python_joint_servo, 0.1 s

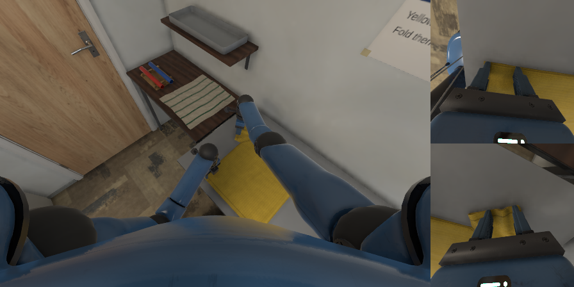R joints -7 45 31 0 -77 112, 659 -142 14, 0 0 -100, 97 -26 0, 43. L joints -31 2 99 0 -101 -106, 392 27 14, 0 0 -100, 68 -74 0, 51. Torso joints 672. Base. Head 0 60. Camera 95 0 821, 50 0 -87, 0 -100 0
right.servo_j([-0.126, 0.788, 0.550, 0.001, -1.335, 1.957])
right.gripper.move(0.043)
left.servo_j([-0.545, 0.029, 1.730, -0.003, -1.762, -1.852])
left.gripper.move(0.051)
torso.move(0.672)
base.move(0.000, 0.000, 0.000)
head.move(0.000, 1.047)

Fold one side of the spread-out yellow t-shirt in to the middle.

right.servo_j([-0.126, 0.796, 0.526, 0.001, -1.319, 1.957])
right.gripper.move(0.037)
left.servo_j([-0.547, 0.036, 1.714, -0.003, -1.752, -1.850])
left.gripper.move(0.045)
